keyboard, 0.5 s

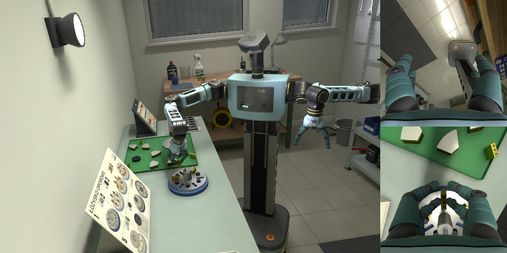R -120 685 1180, -13 94 31, 88 -3 47, 15, tips 19 -16 131, 19 15 131, -19 11 129, -19 -12 129. L 498 576 1058, 0 100 0, -91 0 42, 112, tips 19 66 131, 19 -66 131, -19 -66 131, -19 66 131. Base. Camera 783, -3 40 92, 100 8 0

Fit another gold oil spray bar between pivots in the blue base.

R> d4 f16 s8 q2 x1
